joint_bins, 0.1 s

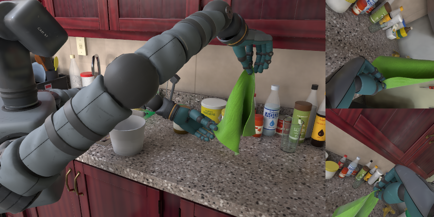R joints 132 16 -111 55 -70 47 -162, 627 -28 1307, 39 17 -90, 83 35 43, 0, tips 13 38 125, 22 48 125, 4 49 126, -12 46 122, -27 49 110. L joints 79 49 -79 108 44 -32 155, 562 20 1113, 33 -94 -6, -82 -31 49, 0, tips 15 -36 126, 21 -52 126, 4 -50 127, -13 -47 122, -28 -49 110. Torso joints 740. Camera 207 -602 1448, 27 89 -36, 96 -29 0

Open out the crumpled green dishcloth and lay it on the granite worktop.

128 132 128 134 128 126 129 0 128 128 128 128 128 128 128 128 128 128 128 128 128 128 128 133 129 126 132 132 121 125 0 128 128 128 128 128 128 128 128 128 128 128 128 128 128 128 128
